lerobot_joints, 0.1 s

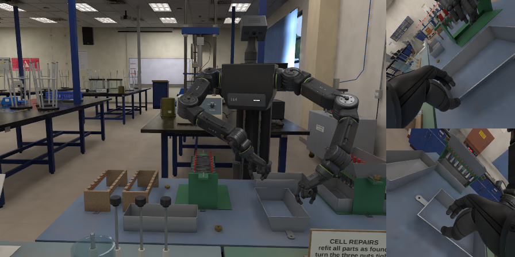R joints 66 8 -105 79 98 -41 -50, 388 120 130, -1 0 -100, -35 94 0, 26, tips 13 20 104, 20 59 105, 5 59 105, -8 34 55, -18 33 50. L joints 54 56 -87 67 127 -45 -86, 498 324 98, -1 -1 -100, -35 94 0, 26, tips 12 -20 104, 20 -59 105, 5 -59 105, -9 -34 55, -18 -33 50. Torso joints 911. Base. Camera 1673 333 562, -91 -37 -17, -37 93 1
{"right_j1.pos": 66.4, "right_j2.pos": 8.0, "right_j3.pos": -104.8, "right_j4.pos": 79.4, "right_j5.pos": 98.4, "right_j6.pos": -40.5, "right_j7.pos": -49.8, "right_grip.pos": 32, "right_thumb_x.pos": 12.8, "right_thumb_y.pos": 20.3, "right_thumb_z.pos": 104.1, "right_index_x.pos": 19.8, "right_index_y.pos": 58.8, "right_index_z.pos": 104.9, "right_middle_x.pos": 5.2, "right_middle_y.pos": 58.6, "right_middle_z.pos": 104.7, "right_ring_x.pos": -8.1, "right_ring_y.pos": 34.0, "right_ring_z.pos": 55.1, "right_little_x.pos": -18.2, "right_little_y.pos": 32.8, "right_little_z.pos": 50.2, "left_j1.pos": 54.3, "left_j2.pos": 55.7, "left_j3.pos": -87.5, "left_j4.pos": 67.2, "left_j5.pos": 126.8, "left_j6.pos": -44.8, "left_j7.pos": -85.8, "left_grip.pos": 32, "left_thumb_x.pos": 12.4, "left_thumb_y.pos": -20.0, "left_thumb_z.pos": 104.3, "left_index_x.pos": 20.1, "left_index_y.pos": -58.8, "left_index_z.pos": 105.2, "left_middle_x.pos": 5.4, "left_middle_y.pos": -58.6, "left_middle_z.pos": 105.1, "left_ring_x.pos": -8.6, "left_ring_y.pos": -33.6, "left_ring_z.pos": 55.4, "left_little_x.pos": -18.2, "left_little_y.pos": -32.8, "left_little_z.pos": 49.8, "t1.pos": 911.5, "forward.pos": 0.0, "left.pos": 0.0, "turn_left.pos": 0.0}

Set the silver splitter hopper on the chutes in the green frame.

{"right_j1.pos": 61.2, "right_j2.pos": 6.0, "right_j3.pos": -105.1, "right_j4.pos": 72.3, "right_j5.pos": 98.8, "right_j6.pos": -38.9, "right_j7.pos": -55.9, "right_grip.pos": 32, "right_thumb_x.pos": 12.8, "right_thumb_y.pos": 20.1, "right_thumb_z.pos": 103.8, "right_index_x.pos": 19.8, "right_index_y.pos": 58.2, "right_index_z.pos": 105.0, "right_middle_x.pos": 5.6, "right_middle_y.pos": 58.6, "right_middle_z.pos": 104.9, "right_ring_x.pos": -8.0, "right_ring_y.pos": 34.0, "right_ring_z.pos": 55.8, "right_little_x.pos": -18.1, "right_little_y.pos": 32.8, "right_little_z.pos": 50.2, "left_j1.pos": 53.1, "left_j2.pos": 53.9, "left_j3.pos": -87.0, "left_j4.pos": 64.3, "left_j5.pos": 127.4, "left_j6.pos": -44.3, "left_j7.pos": -87.9, "left_grip.pos": 33, "left_thumb_x.pos": 12.5, "left_thumb_y.pos": -19.8, "left_thumb_z.pos": 104.4, "left_index_x.pos": 20.1, "left_index_y.pos": -59.1, "left_index_z.pos": 105.2, "left_middle_x.pos": 5.3, "left_middle_y.pos": -58.6, "left_middle_z.pos": 105.1, "left_ring_x.pos": -8.6, "left_ring_y.pos": -33.6, "left_ring_z.pos": 55.6, "left_little_x.pos": -17.7, "left_little_y.pos": -32.8, "left_little_z.pos": 49.0, "t1.pos": 912.0, "forward.pos": -0.1, "left.pos": 0.1, "turn_left.pos": 0.0}
